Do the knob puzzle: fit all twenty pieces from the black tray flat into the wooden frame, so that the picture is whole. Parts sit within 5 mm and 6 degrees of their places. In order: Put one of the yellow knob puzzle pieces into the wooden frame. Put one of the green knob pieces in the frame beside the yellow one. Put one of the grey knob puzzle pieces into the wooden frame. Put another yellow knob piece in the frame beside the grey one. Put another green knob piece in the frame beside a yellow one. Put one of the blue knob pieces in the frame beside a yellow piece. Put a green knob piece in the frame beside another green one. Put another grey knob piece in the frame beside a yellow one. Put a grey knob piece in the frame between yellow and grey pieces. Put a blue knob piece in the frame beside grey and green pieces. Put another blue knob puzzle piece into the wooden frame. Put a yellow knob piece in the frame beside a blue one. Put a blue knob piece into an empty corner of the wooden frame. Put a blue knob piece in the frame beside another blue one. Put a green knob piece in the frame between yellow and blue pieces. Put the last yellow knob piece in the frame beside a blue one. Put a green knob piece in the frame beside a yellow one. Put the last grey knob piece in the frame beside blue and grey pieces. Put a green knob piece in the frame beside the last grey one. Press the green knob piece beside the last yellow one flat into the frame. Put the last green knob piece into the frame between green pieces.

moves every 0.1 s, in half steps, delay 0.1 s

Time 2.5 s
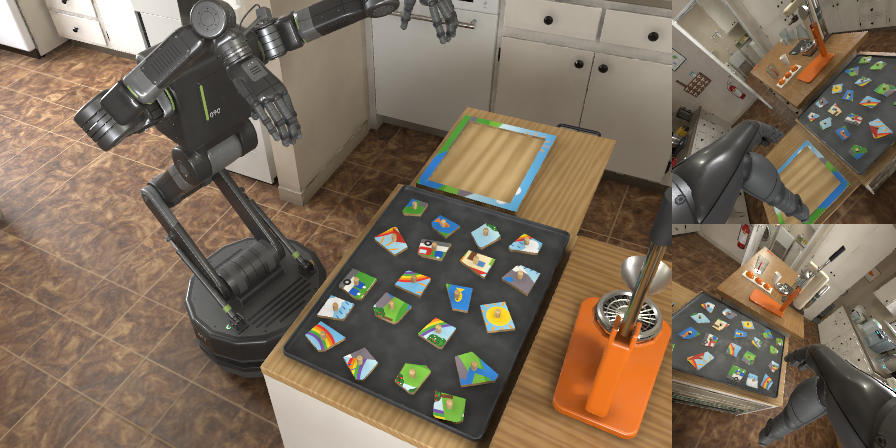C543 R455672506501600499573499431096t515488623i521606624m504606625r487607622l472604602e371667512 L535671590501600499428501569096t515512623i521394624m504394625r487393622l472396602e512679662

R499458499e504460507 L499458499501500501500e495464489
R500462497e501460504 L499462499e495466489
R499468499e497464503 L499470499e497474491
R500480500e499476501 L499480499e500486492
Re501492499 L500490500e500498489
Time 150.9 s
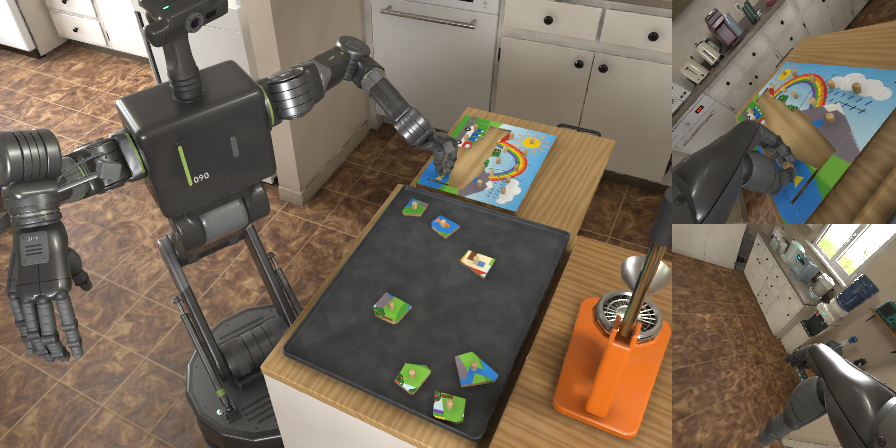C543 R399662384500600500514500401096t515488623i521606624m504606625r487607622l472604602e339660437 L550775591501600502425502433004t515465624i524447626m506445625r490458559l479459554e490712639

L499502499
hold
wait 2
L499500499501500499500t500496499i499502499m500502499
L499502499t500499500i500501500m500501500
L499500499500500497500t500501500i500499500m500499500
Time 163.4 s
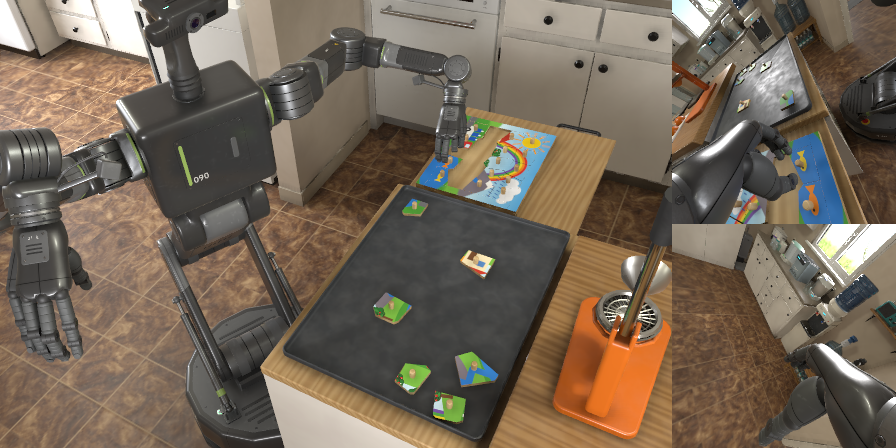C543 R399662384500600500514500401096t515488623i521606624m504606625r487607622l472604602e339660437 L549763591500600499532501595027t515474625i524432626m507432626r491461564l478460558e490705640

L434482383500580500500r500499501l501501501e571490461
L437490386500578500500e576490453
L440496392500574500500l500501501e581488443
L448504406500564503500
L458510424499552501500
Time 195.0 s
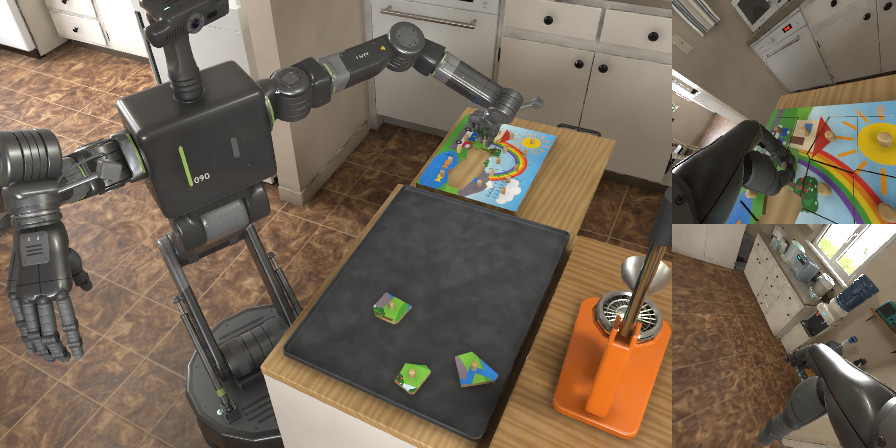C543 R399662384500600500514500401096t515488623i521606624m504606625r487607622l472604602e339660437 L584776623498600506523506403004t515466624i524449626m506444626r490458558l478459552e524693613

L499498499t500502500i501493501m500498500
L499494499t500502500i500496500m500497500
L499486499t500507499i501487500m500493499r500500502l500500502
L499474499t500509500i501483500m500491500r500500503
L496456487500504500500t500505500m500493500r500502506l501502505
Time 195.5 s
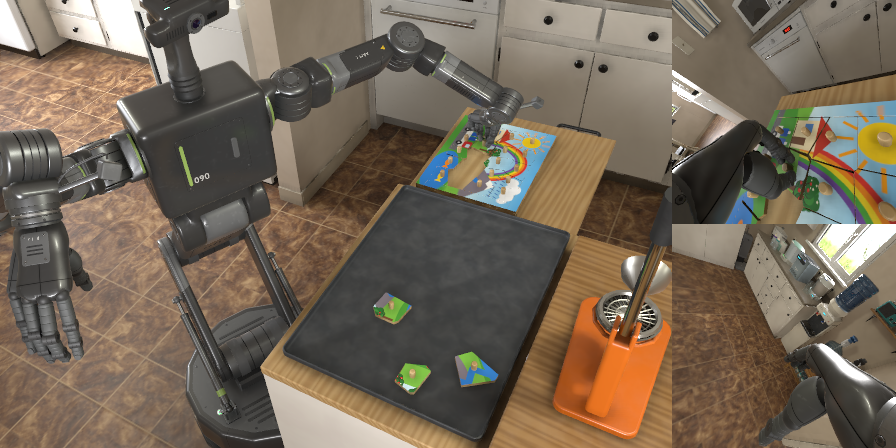C543 R400662384500600500514500401096t515488623i521606624m504606625r487607622l472604602e339660437 L584775623497600506523507403016t515472624i523443627m506438625r490458559l478459553e524693613

L492446471500512500500i500493499
L486450439497526500500r500500502l500500503
L480464406497540500500t500499500r500500502l500500502
L477476379496552501500e493500510
L473482366496558501500e501504499
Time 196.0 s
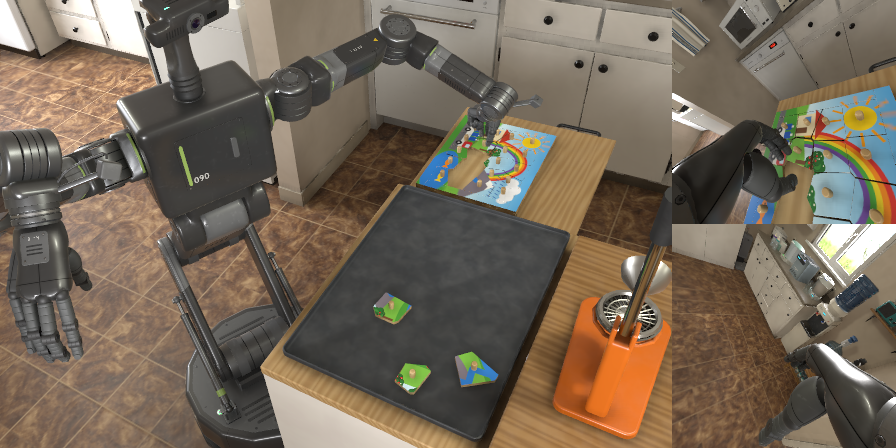C543 R399662384500600500514500401096t515488623i521606624m504606625r487607622l472604602e339660437 L581764605498600505497505400027t515474624i524433625m506432626r490459565l478461558e519691619

L472484362496560501500r500501501l501500501e507508493
L470486360496560501500
L473486363496560501500r500500501l500500501
L472486362496560501500
L472486362497560500500
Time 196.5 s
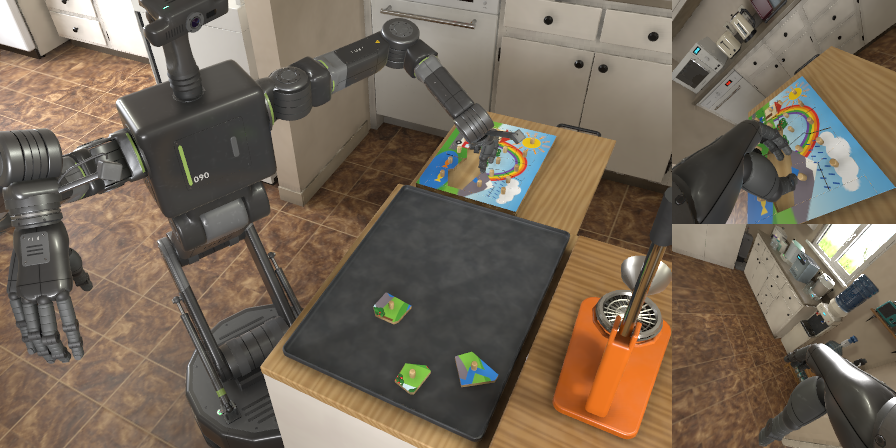C543 R400662384500600500514500401096t515488623i521606624m504606625r487607622l472604602e339660437 L574761574499600503452502412027t515474624i524432625m506432626r490460566l479461560e522692616

L472488362496560498500
L472492362497560500500
L472494359499560501500
L472496359499560501500
L473498363499560501500
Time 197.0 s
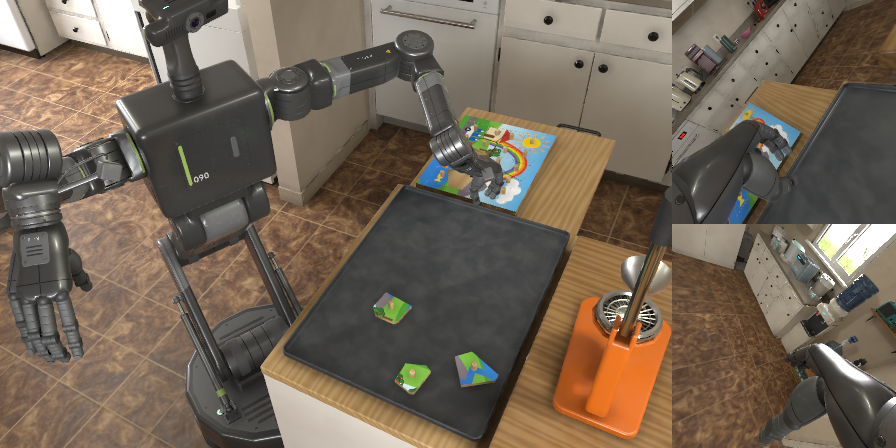C543 R399662384500600500514500401096t515488623i521606624m504606625r487607622l472604602e339660437 L567759539500600501414501449027t515474624i524432625m506432626r490460566l478461560e530694603

L472498365499560499500
L472498365499560499500
L470498363499560499500
L472498365500558500500e518502420
L472498362499560501500
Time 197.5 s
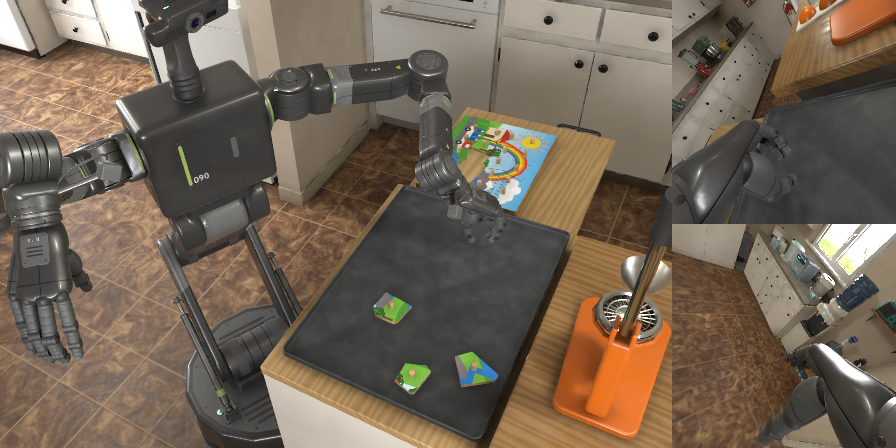C543 R400662383500600500514500401096t515488623i521606624m504606625r487607622l472604602e339660437 L560759504500600501400500499027t515474624i524432625m506432626r490460566l478461560e536697584

L473496363497560500500
L473496366497560500500
L473496366499560499500
L473496366500558500500
L473498363499558501500e489502406
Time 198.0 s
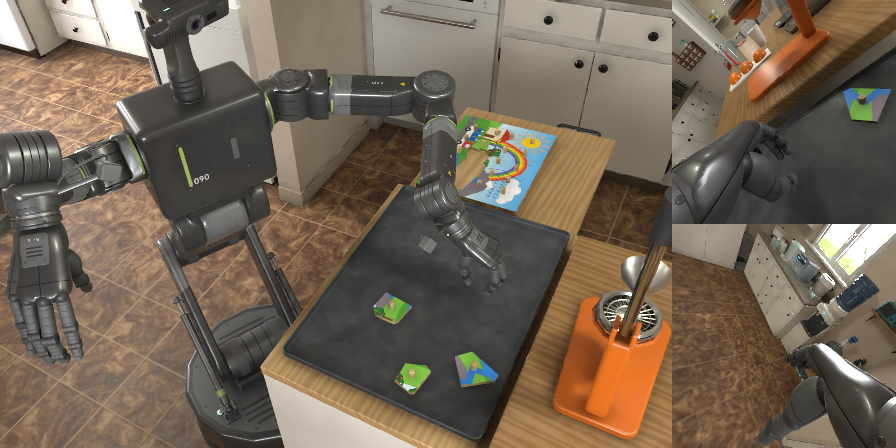C543 R400662383500600500514500401096t515488623i521606624m504606625r487607622l472604602e340660437 L552759466500600501416500554027t515474624i524432625m506432626r490460566l478461560e538699558

L474498365497560500500
L474498370497558500500
L477502385497550500500
L482506405497542500500
L489516439497528500500
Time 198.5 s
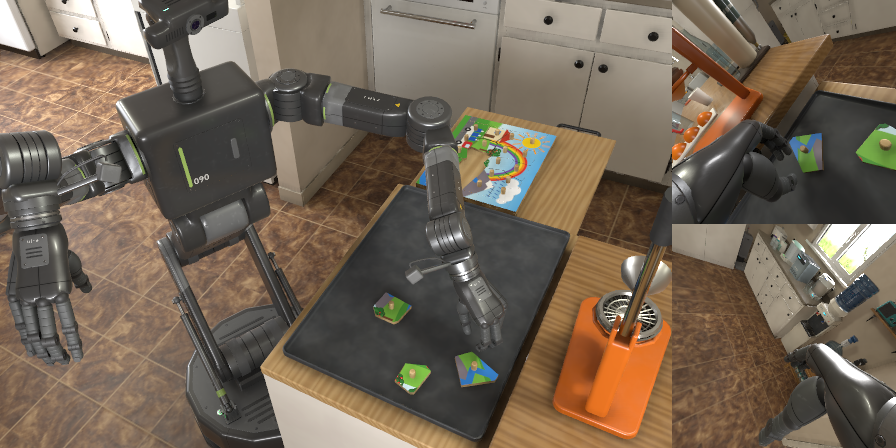C543 R399662383500600500514500401096t515488623i521606624m504606625r487607622l472604602e339660437 L546760437500600501446499584027t515474624i524432625m506432626r490460566l478461560e533700538

L495524469497516500500
L499522490
L501512499
hold
hold
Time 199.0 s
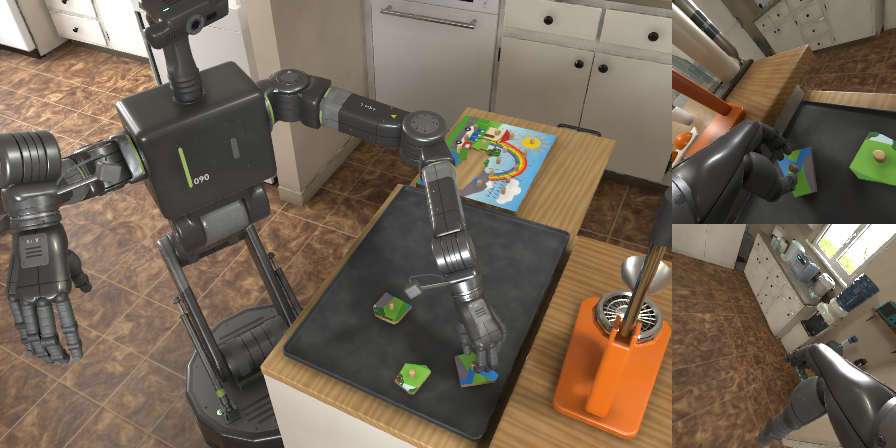C543 R399662383500600500514500401096t515488623i521606624m504606625r487607622l472604602e339660437 L545765430500600500456500590027t515474624i524432625m506432626r490460566l478461560e529704530

hold
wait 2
L500500506
L501500507
hold
hold
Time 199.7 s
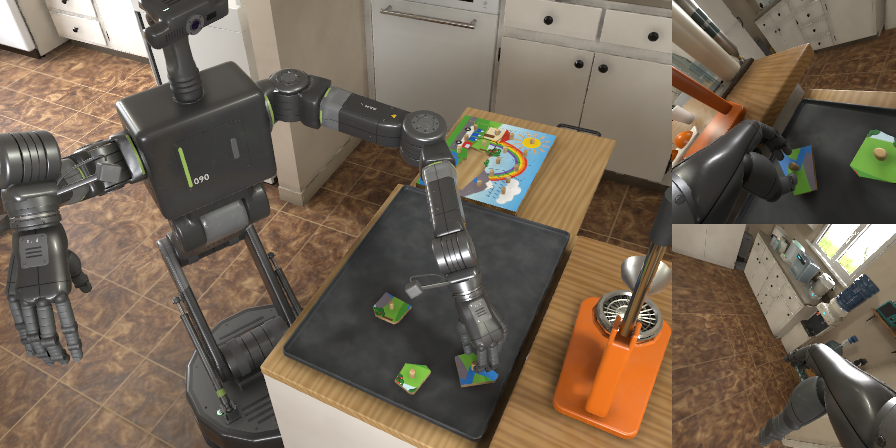C543 R399662383500600500514500401096t515488623i521606624m504606625r487607622l472604602e339660437 L545765431500600500455500589027t515474624i524432625m506432626r490460566l478461560e529704531

hold
L499504501t500496500i500503500m500505499
L499512501t500495500i500504500
L499518501501500501500t500495500i500504500m500505500
L499518501t500496500i500504500m500504500
L500512503t500496500i500504500m500504500
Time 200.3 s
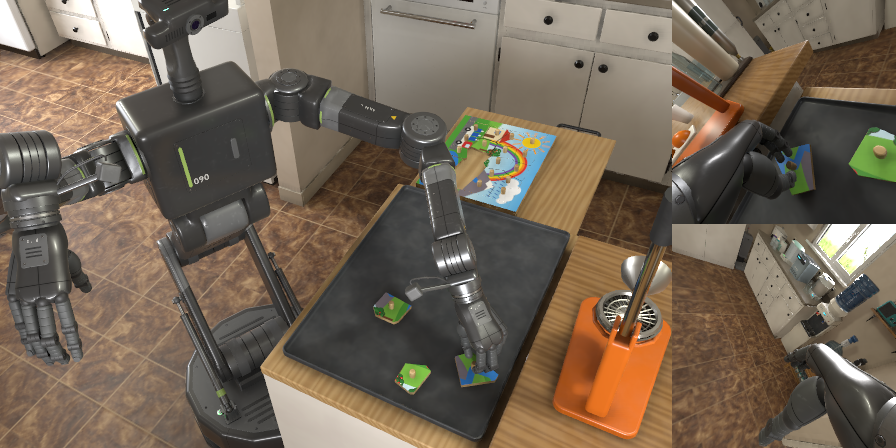C543 R399662383500600500514500401096t515488623i521606624m504606625r487607622l472604602e339660437 L545767431500600500455500589018t515470624i524436625m506437625r490460566l478461560e529705530

L500506503t500496500i500504500m500505500
Lt500496500i500505500m500505500
Lt500496500i500505500m500505500
Lt500499500i500505500m501500500
Lt500498499i500501499m500501499
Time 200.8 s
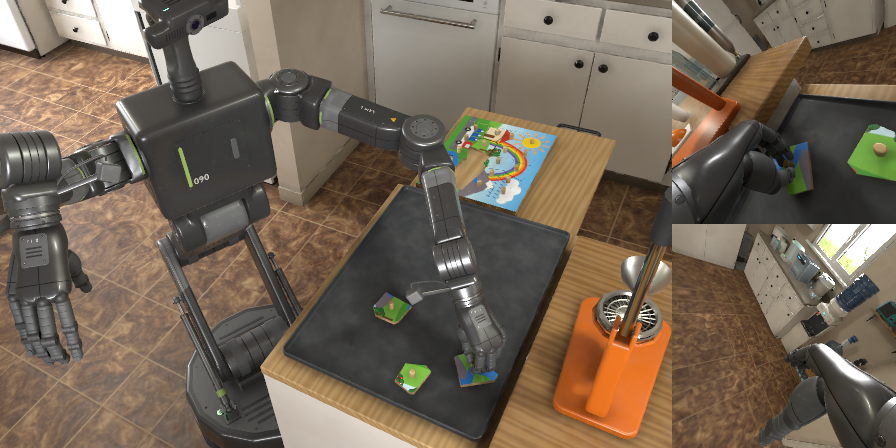C543 R399662383500600500514500401096t515488623i521606624m504606625r487607622l472604602e339660437 L545769431500600500455500589007t515465625i524443626m506444626r490460566l478461560e529706530

L500488503t501494498i499502499m500503498r500500498l501500499e500488497
L498474504t501493498r500500497l501500497
L501452513499494499500t501495498m500503499r500500497
L502446531500488500500t500496499r500500497l500500497
L505452564500474500500r500500497
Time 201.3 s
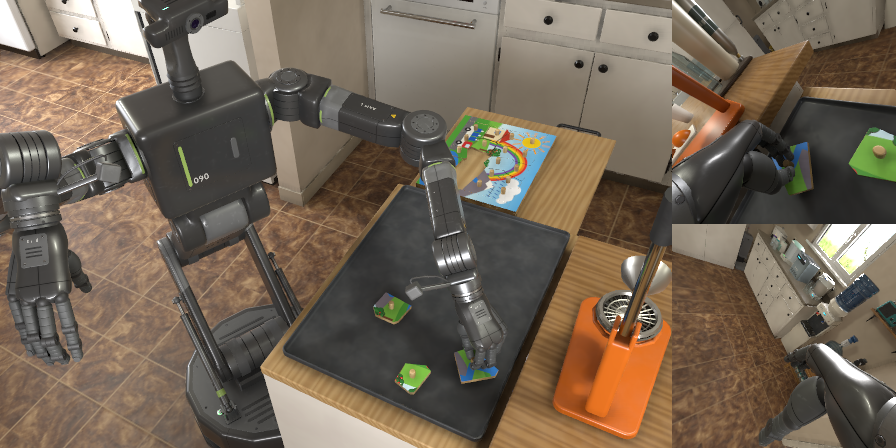C543 R399662383500600500514500401096t515488623i521606624m504606625r487607622l472604602e339660437 L545763432500600500453500588005t515464624i524443626m506444625r490460563l479461557e531702533

L508468596500460500500t500495499l500499498
L510484625500446500500r500499498
L513494639501440501500t500493498i499503499m500503499r500499498l500499498e524488596
L513500645501438501500r500499498e517490591
L513500645501436501500r500499498l500499498e511492594
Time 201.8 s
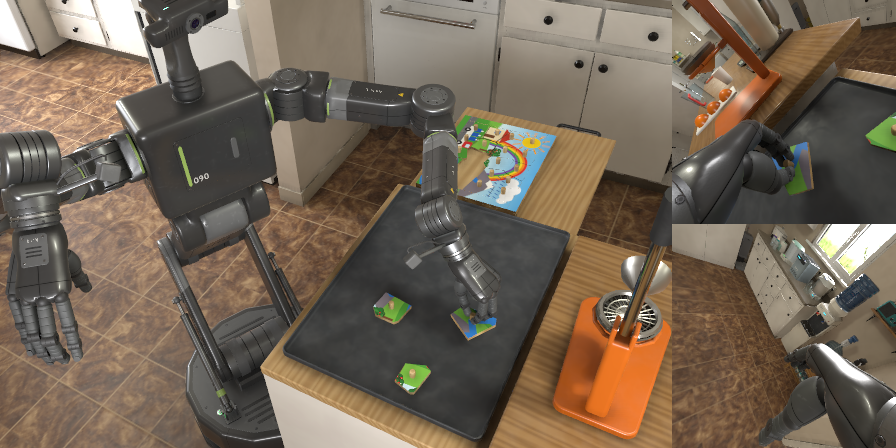C543 R399662383500600500514500401096t515488623i521606624m504606625r487607622l472604602e339660437 L548758459500600500422500563005t515464624i523443626m506444625r490459560l478460554e537698556

L511498646501436501500m500504498e504496586
L511500646503438500500r500499499e500494588
L511500646503438500500
L512500648503436500500
L513498645501436501500
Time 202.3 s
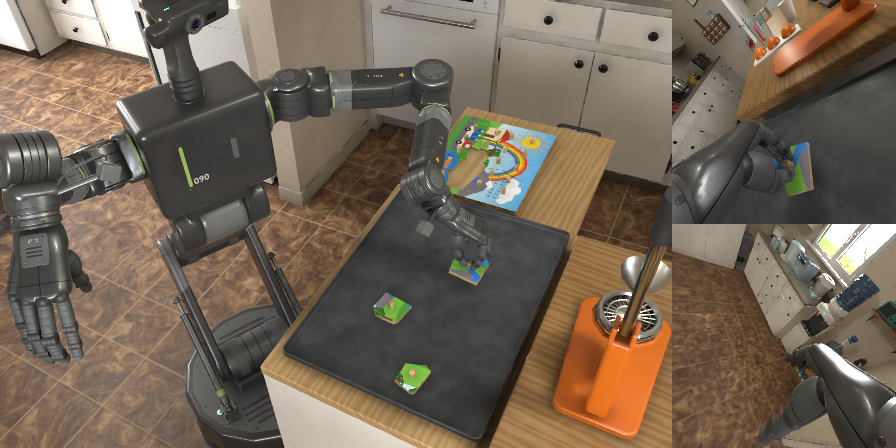C543 R399662383500600500514500401096t515488623i521606624m504606625r487607622l472604602e339660437 L551758495500600499401500514005t515464624i523443626m507444625r490458558l478459552e537697579

L512498648501436501500
L510500647501436501500
L511500649503436500500
L511500646501436501500
L513498645501436501500
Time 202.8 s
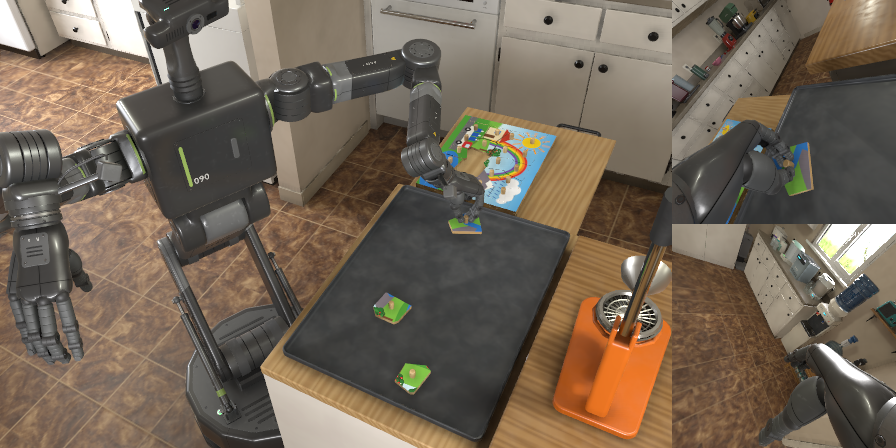C543 R400662383500600500514500401096t515488623i521606624m504606625r487607622l472604602e340660437 L555758528500600499406500465005t515464624i523443626m507444625r490458558l478459552e532695597

L511500646501436501500
L511502646501436501500
L511510640501438501500e451488568
L511522638501440501500e453492558
L509534621501448501500e460492545
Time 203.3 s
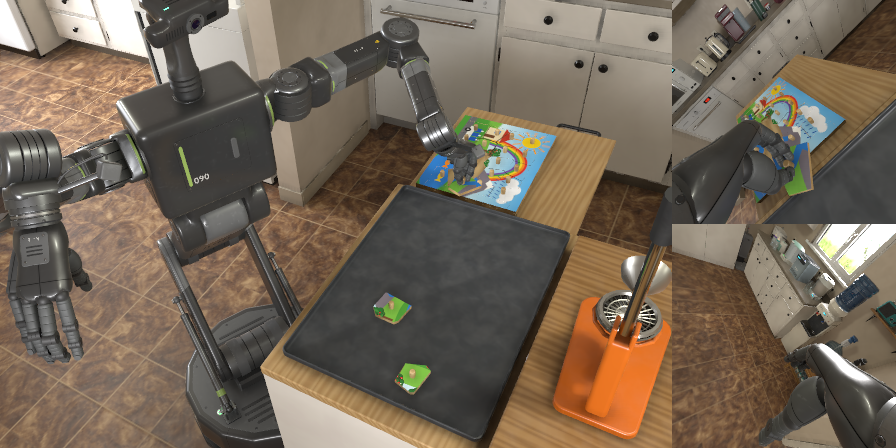C543 R399662384500600500514500401096t515488623i521606624m504606625r487607622l472604602e340660437 L558759564500600499439499421005t515464624i523443626m507444625r490458558l478459552e521691617

L507544598503458500500e475496526
L505546564503472500500e491500508
L502542531501486499500
L500528508500494500500
L499516501
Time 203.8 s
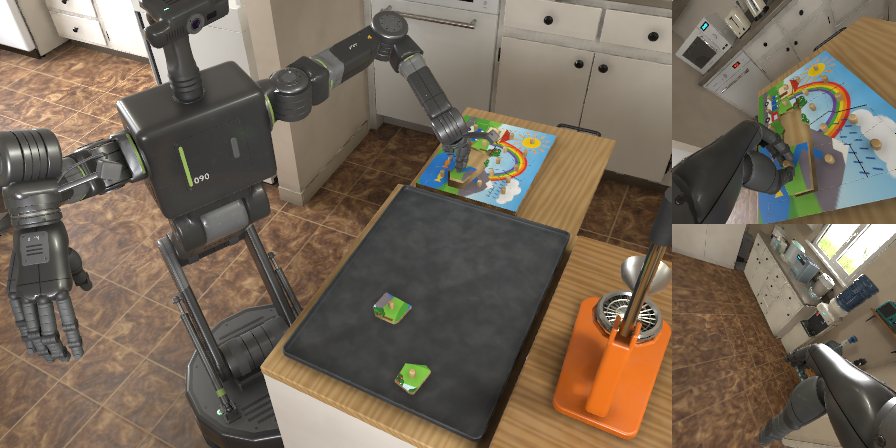C543 R399662384500600500514500401096t515488623i521606624m504606625r487607622l472604602e340660437 L560770586500600500467500406005t515464624i523443626m507444625r490458558l478459552e515690624

hold
L499500499
hold
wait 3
L497496494
hold
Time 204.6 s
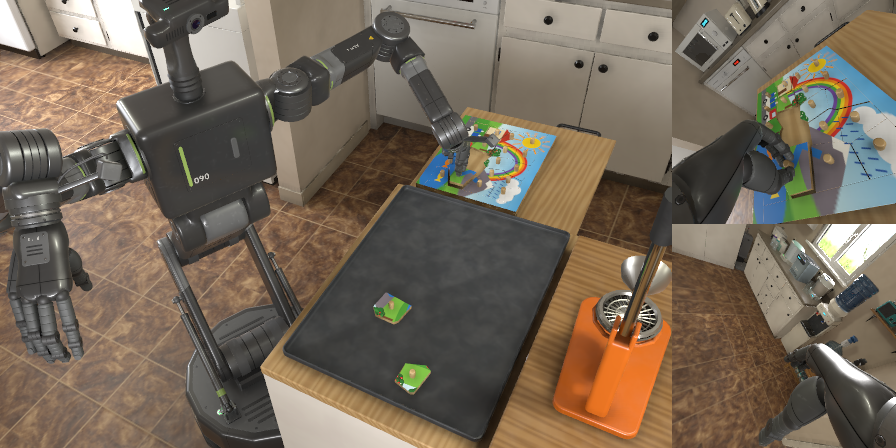C543 R399662384500600500514500401096t515488623i521606624m504606625r487607622l472604602e340660437 L560772586499600500468500405005t515464624i523443626m507444625r490458558l478459552e516690623

hold
hold
hold
L497502500502504496500
L496504498506506492500
L496504498
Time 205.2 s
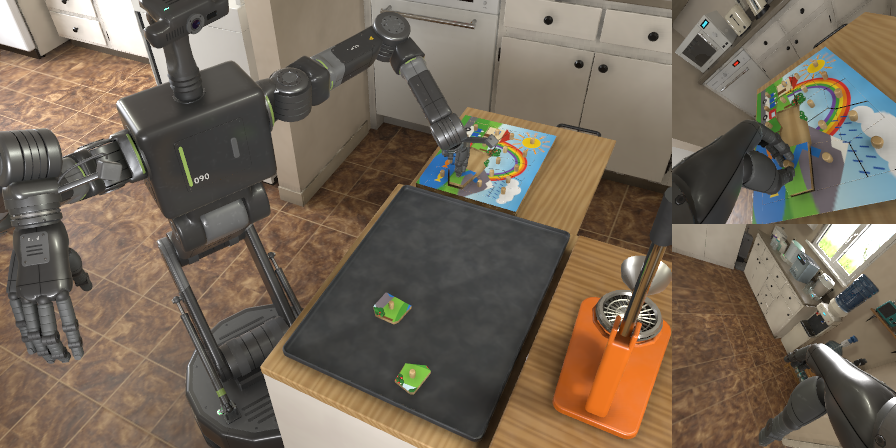C543 R399662384500600500514500401096t515488623i521606624m504606625r487607622l472604602e340660437 L560773586501600500467501406005t515464624i523443626m507444625r490458558l478459552e516690623

L497502497
hold
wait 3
L499498501
L499502501
L497506500
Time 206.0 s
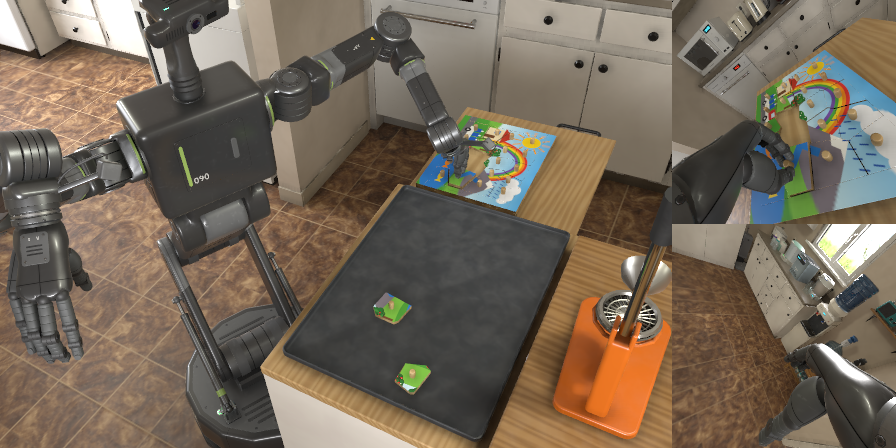C543 R399662384500600500514500401096t515488623i521606624m504606625r487607622l472604602e340660437 L560774586503600502466503406005t515464624i523443626m507444625r490458558l478459552e516690622

L499508499
L497508497
L497506497
L497504497
hold
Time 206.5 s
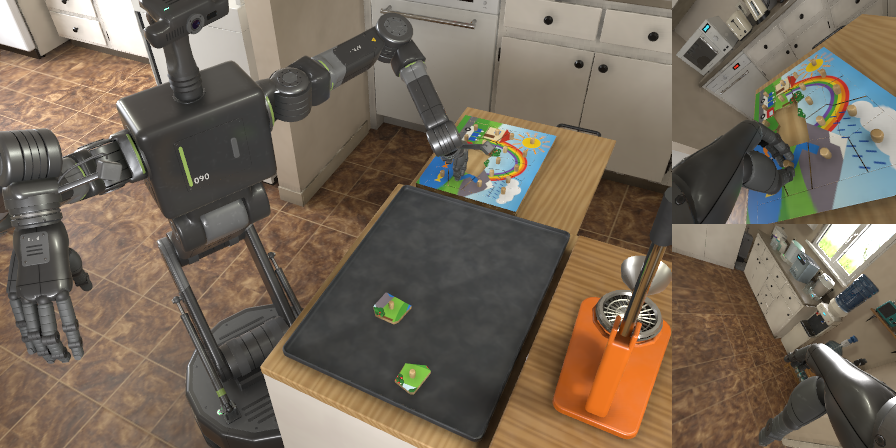C543 R399662384500600500514500401096t515488623i521606624m504606625r487607622l472604602e340660437 L559776586503600502466503406005t515464624i523443626m507444625r490458558l478459552e517690621

hold
L499500499499500501500t500495499i500503499m499503499
L497502497t500498499i500501499m500501499
Lt500501500i500499500m501500500
Lm501499500
Lt500502500i499499500m500498500
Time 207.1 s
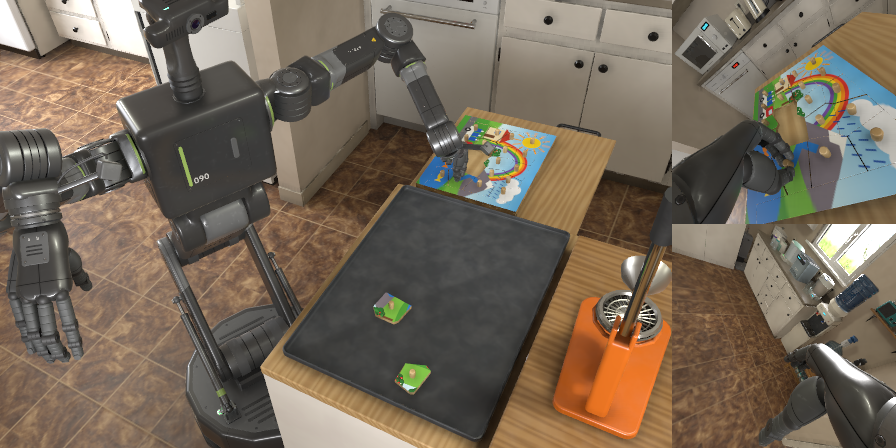C543 R399662384500600500514500401096t515488623i521606624m504606625r487607622l472604602e340660437 L559776586502600502466502406007t515464624i524441626m507443625r490458558l478459552e517691621

L499496499t500503500i499498500m500497500
L499486499t500504500i500496500m500496500
L500472497t500509500i500491500m500489500r500502503l500500502
L499454484500508500500t500507500m499491500r500501505l501502505
L501440466501520501500i500496500m499495500
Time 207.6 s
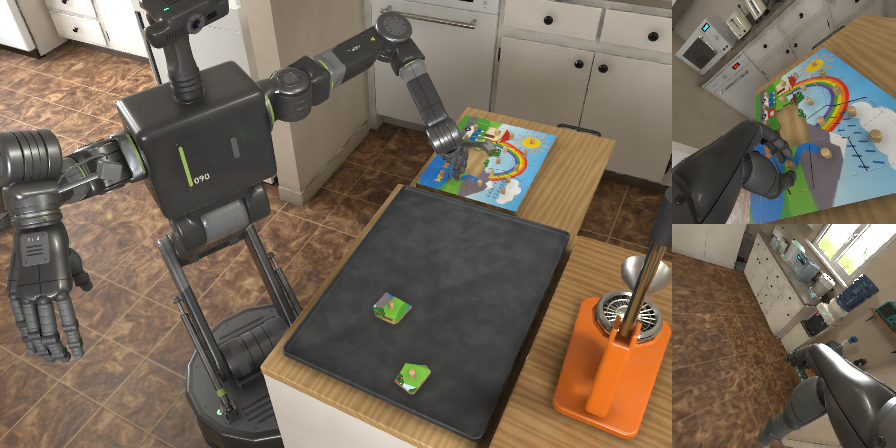C543 R399662384500600500514500401096t515488623i521606624m504606625r487607622l472604602e340660437 L559773585502600501465502406022t515471624i523434626m507434625r490459560l478459554e517690622

L502438429501544501500r500500503l500500503
L502446397500564503500r500500502l500500502
L498460375500578503500r500500502
L494472368500584503500r500500502
L487486369500586503500l500500501
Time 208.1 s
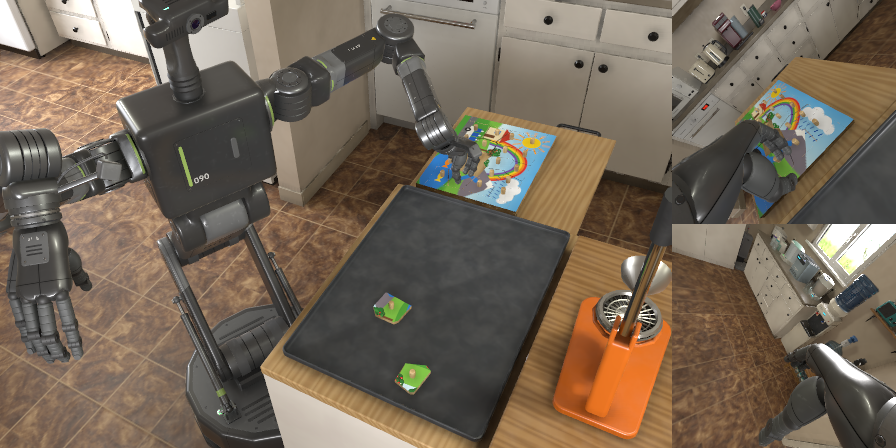C543 R399662384500600500514500401096t515488623i521606624m504606625r487607622l472604602e340660437 L559760560501600501421501439027t515474624i523432626m506432625r490459565l479460559e520691617

L480494373499586501500r500501501
L473498377499586501500
L468498379499586501500
L461498380497586500500
L454498384497586500500
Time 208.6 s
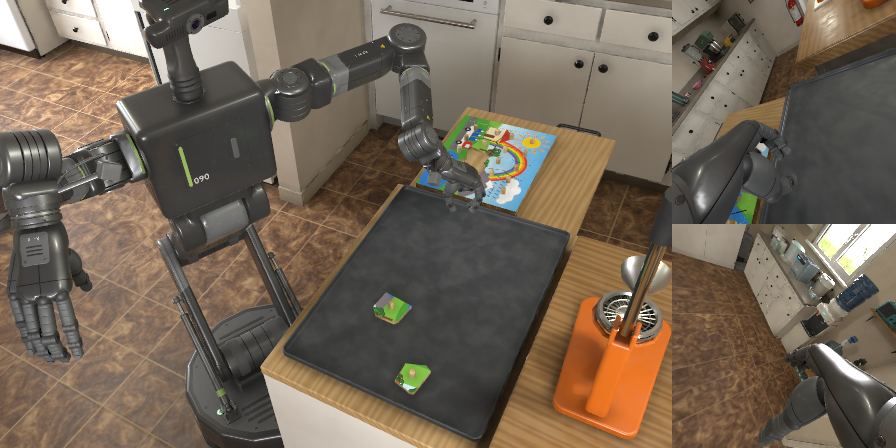C543 R399662384500600500514500401096t515488623i521606624m504606625r487607622l472604602e340660437 L553759532500600501400500502027t515474624i523432626m506432625r490460566l478460559e526693610

L447500388497586500500
L441500391500586500500
L435500393500586500500e526506451
L432498396499586501500
L425498397499588501500
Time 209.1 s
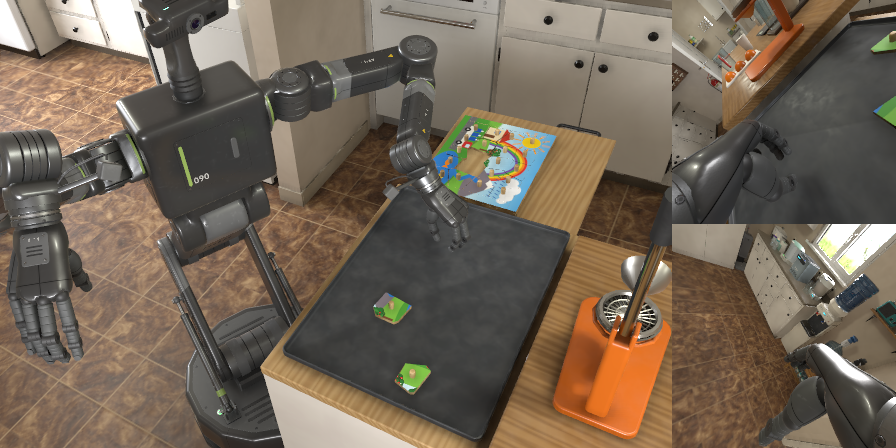C543 R399662383500600500514500401096t515488623i521606624m504606625r487607622l472604602e339660437 L539759504501600501428500570027t515474624i523432626m506432625r490460566l478460559e531696599

L417500403499586501500
L411498405499584501500
L407498409499584501500e520504413
L410504419499576501500
L423508435499564501500
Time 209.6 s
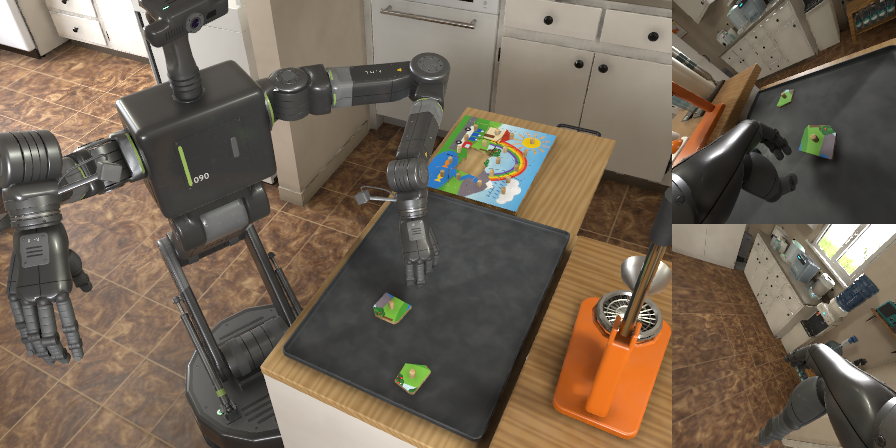C543 R399662383500600500514500401096t515488623i521606624m504606625r487607622l472604602e339660437 L517759480501600500495500600027t515474624i523432626m506432625r490460566l478460559e537698581

L445518456499544501500
L465524475499526501500
L485522492499510501500
L494514500
L500506503500500500500
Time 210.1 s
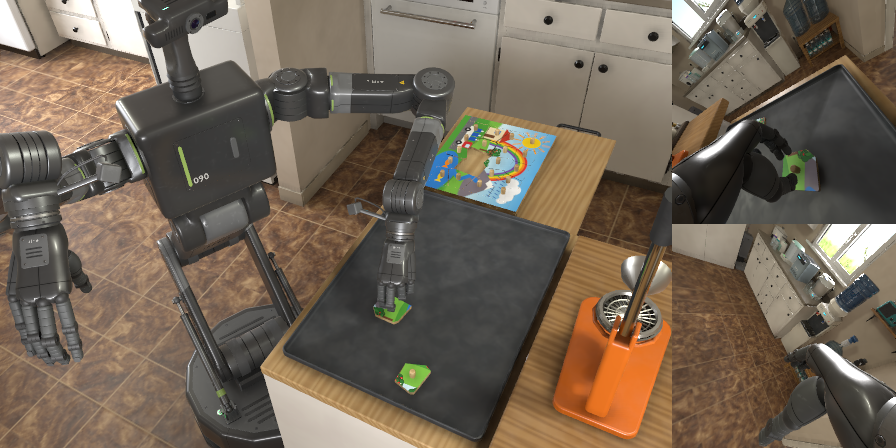C543 R399662383500600500514500401096t515488623i521606624m504606625r487607622l472604602e339660437 L507764471500600499523500597027t515474624i523432626m506432625r490460566l478460559e538700567

hold
hold
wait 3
L500498503
L500498506
hold
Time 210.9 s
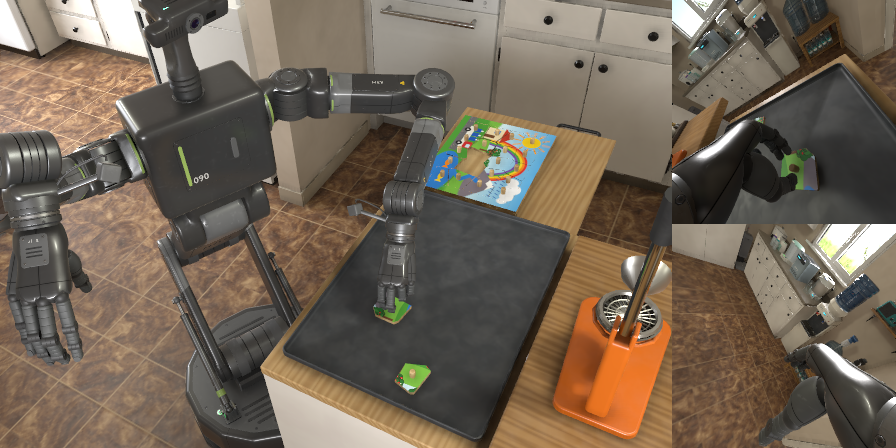C543 R399662383500600500514500401096t515488623i521606624m504606625r487607622l472604602e339660437 L507765471500600500523500597027t515474624i523432626m506432625r490460566l478460559e538700567

hold
hold
L499506501t500498500i500504500m500503500
L499512501501500501500t500496500i500506500m500505500
L499518501i500506500m500505500
L500518503t500496500i500506500m500505500
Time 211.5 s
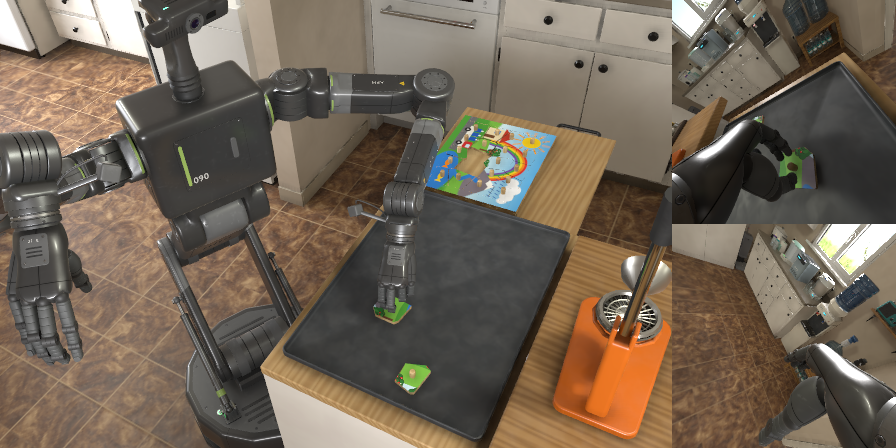C543 R399662383500600500514500401096t515488623i521606624m504606625r487607622l472604602e339660437 L507766472500600500523500597022t515472624i523435626m506435625r490460566l478460559e538701567

L500514503t500497500i500506500m500505500
L499506501t500497500i500506499m500505500
Lt500496500i500507499m500505500
Lt500496500i500506500m500505500
Lt500496500m500505500
